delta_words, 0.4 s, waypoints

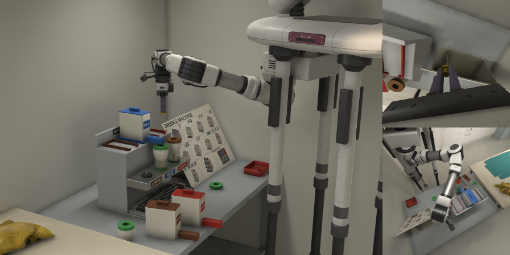R -118 570 2227, 1 100 0, 1 0 100, 13. Base. Camera 878, 0 28 96, 100 0 0

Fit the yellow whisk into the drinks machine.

R right 63 up 27 near 28 cw 8 close 7
